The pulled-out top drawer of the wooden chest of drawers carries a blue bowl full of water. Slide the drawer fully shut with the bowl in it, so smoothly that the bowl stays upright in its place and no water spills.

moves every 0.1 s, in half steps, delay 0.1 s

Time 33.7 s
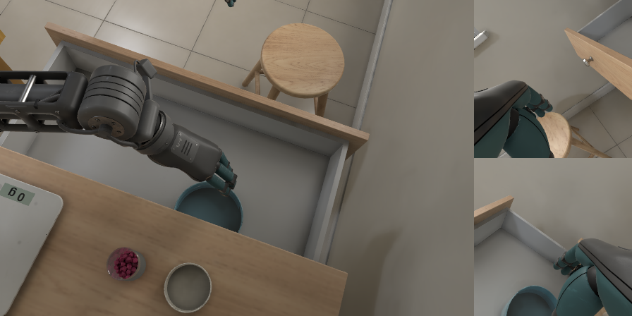C571 R494660300501600500595499467096t515488623i521606624m504606625r487607622e381623317 L495672407500600501406500534096t515512623i521394624m504394625r487393622e446672487

hold
R503502511498500501500 L501498502
R507504527496500501500 L502496507e514504508
R511508551491500504500 L506492516e531506515
R518510573486500505500 L508488525e544508522
R520510580486500505500 L509484527e544506522
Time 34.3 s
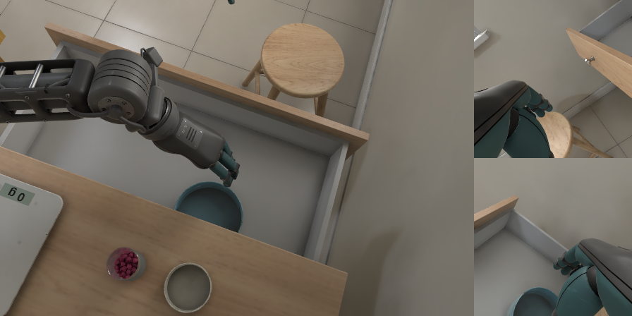C571 R496661306499600496595500467096t515488623i521606624m504606625r487607622e382622316 L496671409500600501406500533096t515512623i521394624m504394625r487393622e449673488

R520508574489500503500 L510486525e538504520
R516508564491500504500 L508488523e525502517
R513508559491500504500e547446471 L508488523
R511508553491500504500e541494486 L506488522
R511508553491500502500e534556505 L506488522
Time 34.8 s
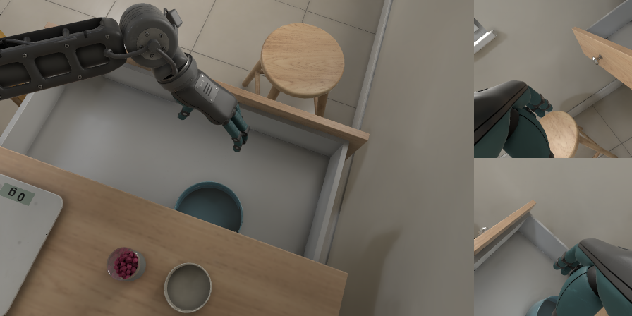C571 R500663323495599486594500467096t515488623i521606624m504606625r487607622e391609308 L498667415500600501406500533096t515512623i521394624m504394625r487393622e456674493

R512510555493500502500 L506490522e494502507
R512510557493500504500 L506490522e486502505
R515514568490500506500 L509486527e488500507
R520520590486500507500 L512482534
R525526608484500506500 L514480539
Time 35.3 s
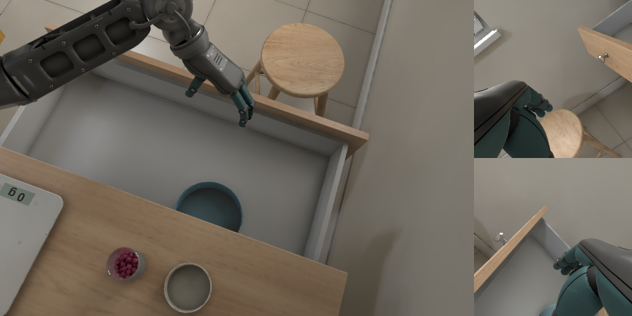C571 R503666337492597478594500467096t515488623i521606624m504606625r487607622e402627312 L500664421500600501406500534096t515512623i521394624m504394625r487393622e455674494

R524532612482500506500 L513482537
R519542607480500507500 L508488525
R513550599479500509500 L504492516
R507566589477500508500 L502496509
R503580575477500508500
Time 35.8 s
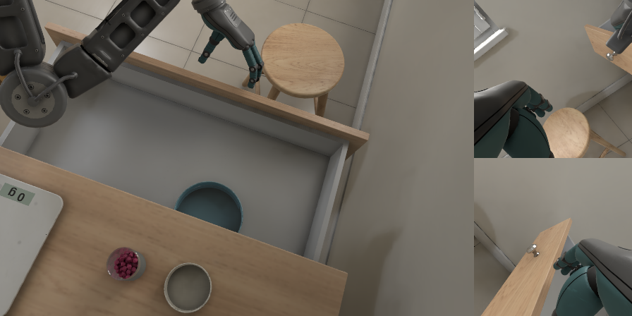C571 R508675363487592462594500467096t515488623i521606624m504606625r487607622e424651327 L502661428500600501406500534096t515512623i521394624m504394625r487393622e456674497

R495588550480500507500
R487586526482500506500e505520526
R484574506486498505500
R486558496491498504500
R489540493495500503500
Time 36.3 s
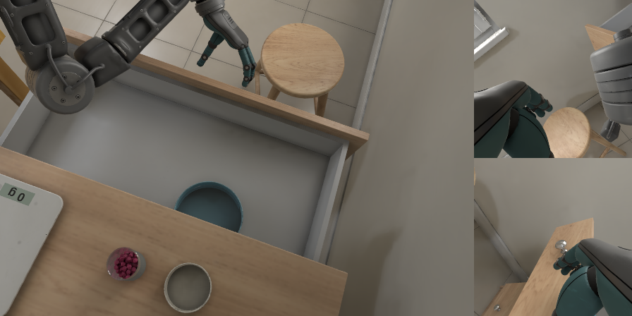C571 R506694371482584448594500467096t515488623i521606624m504606625r487607622e430658338 L502661428500600501406500533096t515512623i521394624m504394625r487393622e456675497

R493528494496500501500
R497516497498500501500
hold
hold
hold
R496500491
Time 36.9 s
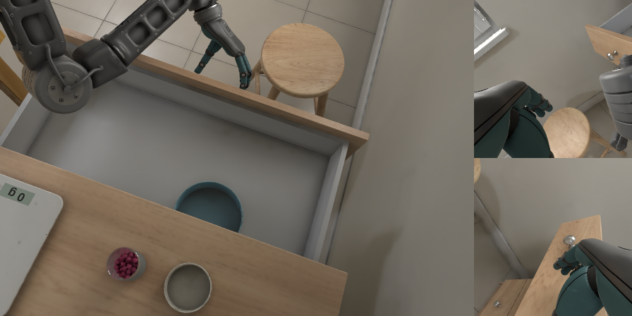C571 R505700371481582446594500467096t515488623i521606624m504606625r487607622e428659338 L502660428500600501406500533096t515512623i521394624m504394625r487393622e456675497

R492500481
R490500475
R492498475
R494498478
R493500473
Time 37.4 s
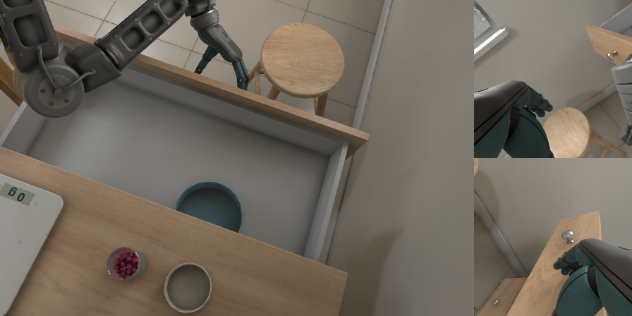C571 R504699367481582446594500467096t515488623i521606624m504606625r489607621e425657335 L502660428500600501406500533096t515512623i521394624m504394625r487393622e456675497

R490502468
R489502462r497500500
R486502453r495499501
R484504442r493499501
R482504429r490498502e476472467
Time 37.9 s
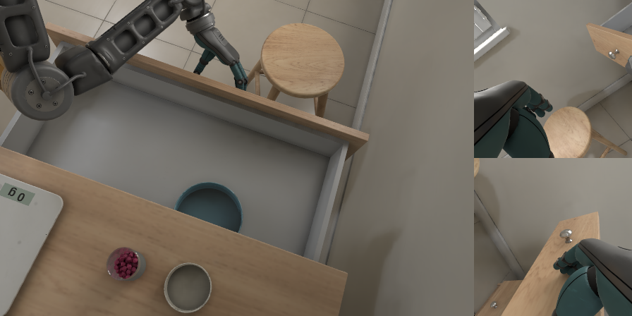C571 R502699364484583446596499471096t515488623i521606624m507607625r496609620e422655332 L503660429500600501406500533096t515512623i521394624m504394625r487393622e456675497

R480504420m498499500r489497502
R477504413r488497502
R474502410r488497502
R473502408r487497502
R473502406m498499500
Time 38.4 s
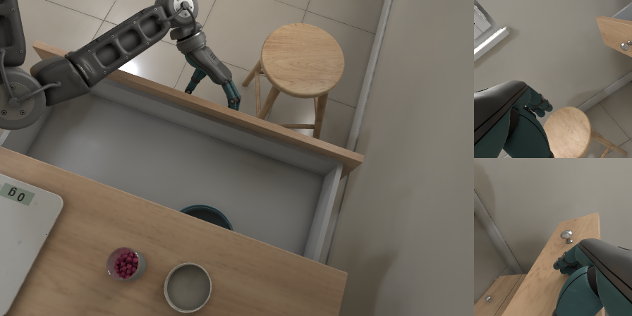C571 R498699351484583446596500471096t515488623i521606624m506607625r494608620e414647323 L503661429500600501406500533096t515512623i521394624m504394625r487393622e456675497

R473502406r486496503
R473500406r486496503
R473500406r486495502
R471500405r486495502
R471500405r486495501
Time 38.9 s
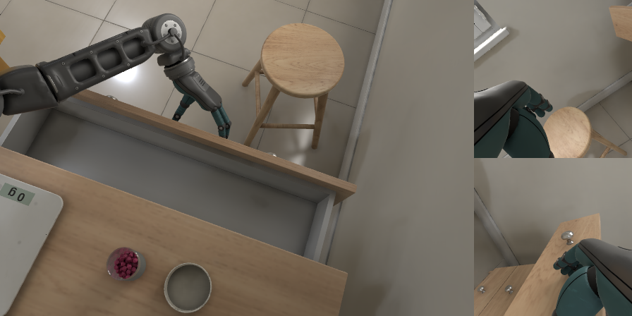C571 R492700335484583446596500471096t515488623i521606624m505606625r491608622e405635315 L503660429500600501406500533096t515512623i521394624m504394625r487393622e456675497

R471498405r485495501
R471498405
R471498405r485494501
R471496405r484494501
R471496405
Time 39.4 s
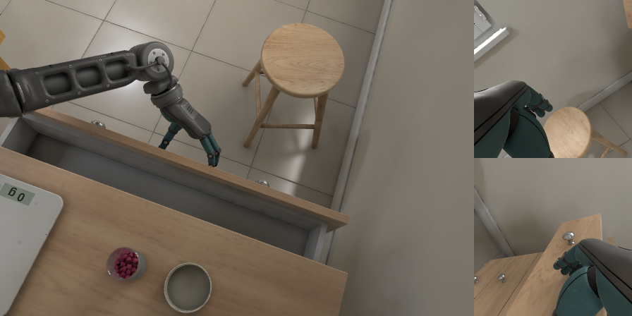C571 R486700319483583446596501471096t515488623i521606624m504606625r489608621e399621310 L503660429500600501406500533096t515512623i521394624m504394625r487393622e456675497

R471496405r484493502
R471494405
R472494410 L498500491
R475494415
R476494425
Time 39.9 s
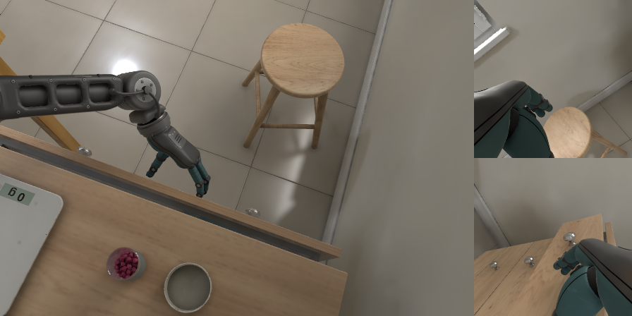C571 R481701303483583447596501471096t515488623i521606624m504606625r487607622e395609307 L503660429500600501406500533096t515512623i521394624m504394625r487393622e456675497

R479492432r487493501
R482492442
R485492446r488493501
R486492451
R486492453
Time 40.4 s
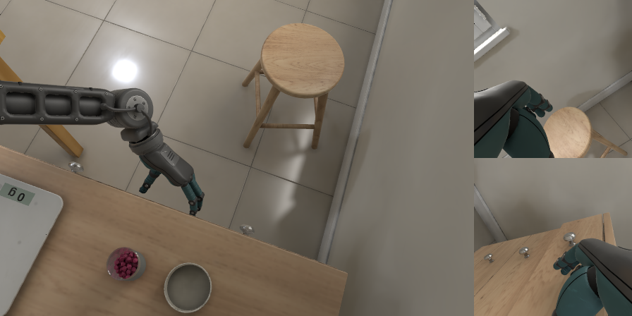C571 R478701295482583447596502471096t515488623i521606624m504606625r486607622e394602306 L503660429500600501406500533096t515512623i521394624m504394625r487393622e456675497

R485492455
R485492455
R485492455r489493501
R485494455
R485494455
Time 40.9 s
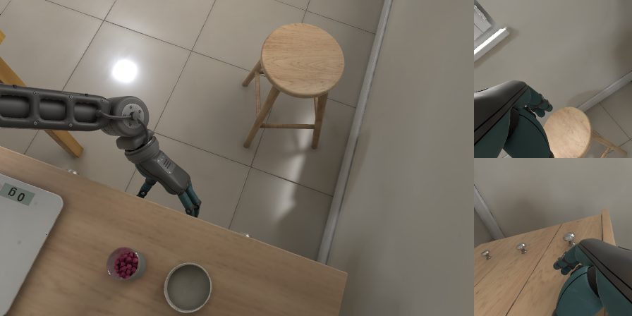C571 R477700291483583447596501471096t515488623i521606624m504606625r487607621e394600306 L503660429500600501406500533096t515512623i521394624m504394625r487393622e456674497

R484494450
hold
hold
R487496455496514501500
Rr485494502
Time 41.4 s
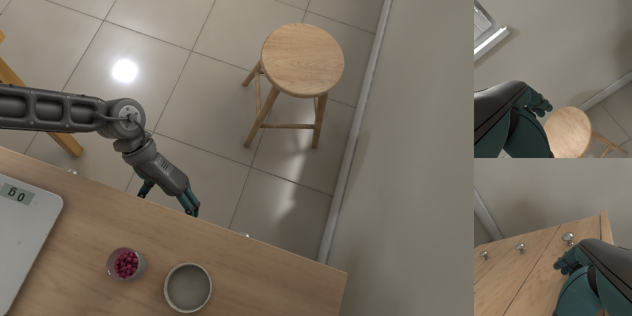C571 R477700290485583446596500473096t515488623i521606624m504606625r490607621e393598306 L503660429500600501406500533096t515512623i521394624m504394625r487393622e456674497

Rr484494502
hold
Rr483493502
hold
Rr482493502
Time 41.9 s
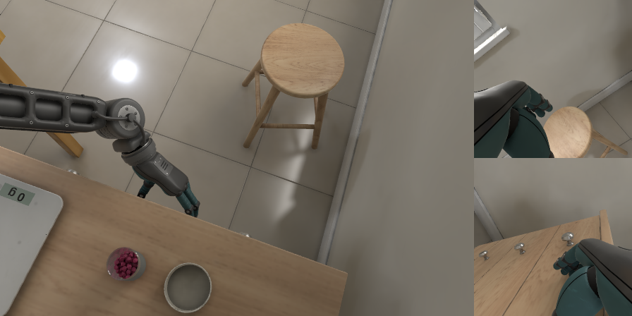C571 R476700290485583446596500473096t515488623i521606624m504606625r490607621e393598306 L503660429500600501406500533096t515512623i521394624m504394625r487393622e456675497

hold
hold
R493496471r481493502
R500496492
R514496526r481492502
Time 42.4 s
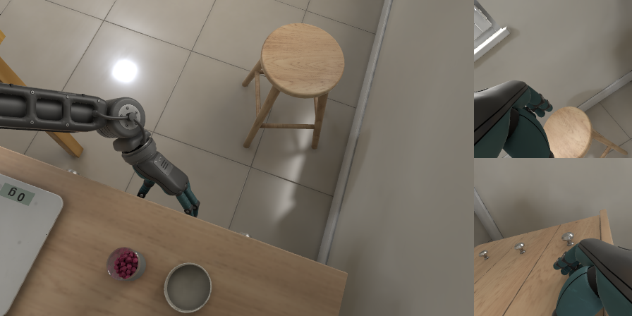C571 R476700291484582446596500472096t515488623i521606624m504606625r489607622e393598306 L503660429500600501406500533096t515512623i521394624m504394625r487393622e456675497

R524496558
R532498589r490494500
R537502611r505503499e524582512
R535502602r513506499
R527500578r513507499
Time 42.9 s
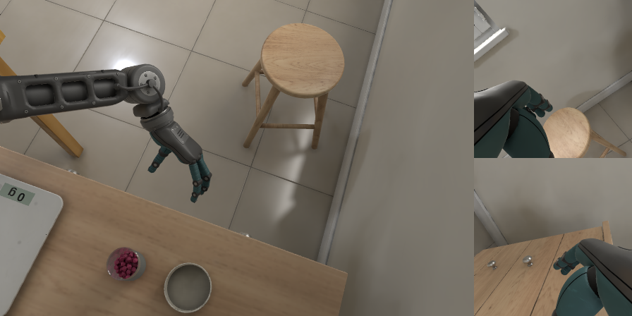C571 R483700310481582446594500467096t515488623i521606624m504606625r474602623e396613308 L502660428500600501406500534096t515512623i521394624m504394625r487393622e456674497

R516500548r508504499
R510500532r505502499
hold
hold
R501500498r501500500
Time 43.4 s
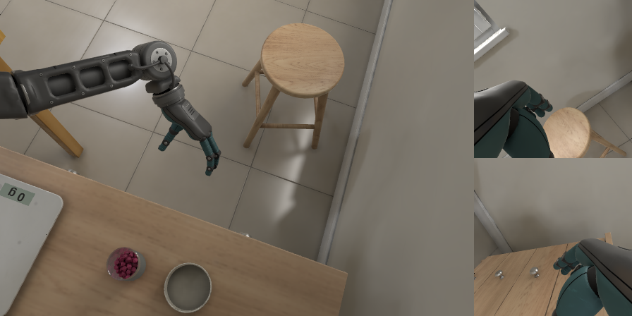C571 R487700319481582446594500467096t515488623i521606624m504606625r487607622e400623311 L503660428500600501406500533096t515512623i521394624m504394625r487393622e456674497

hold
hold
hold
hold
hold
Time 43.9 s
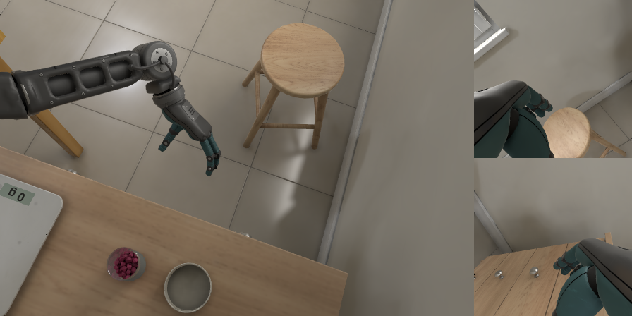C571 R487700319481582446594500467096t515488623i521606624m504606625r487607622e400623311 L503660428500600501406500533096t515512623i521394624m504394625r487393622e456674497

hold
hold
hold
hold
hold
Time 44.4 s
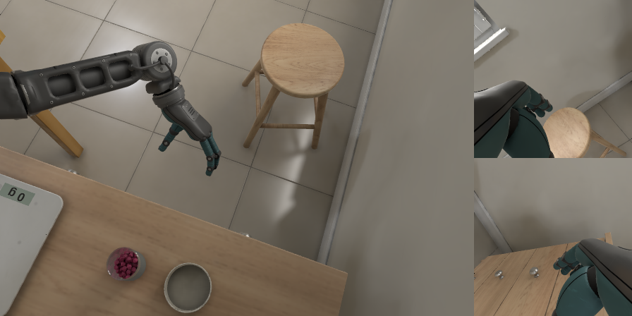C571 R487700319481582446594500467096t515488623i521606624m504606625r487607622e400623310 L502660428500600501406500533096t515512623i521394624m504394625r487393622e456674497

hold
hold
hold
hold
hold
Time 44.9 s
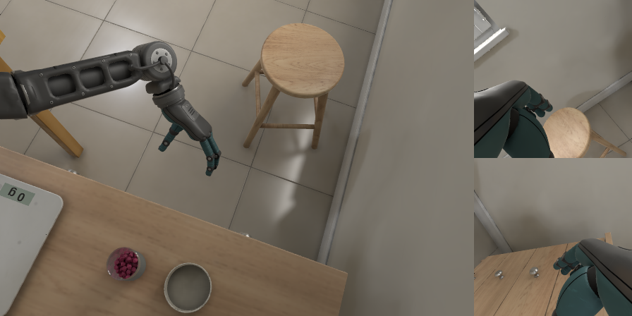C571 R487700319481582446594500467096t515488623i521606624m504606625r487607622e400623310 L502660428500600501406500533096t515512623i521394624m504394625r487393622e456674497

done
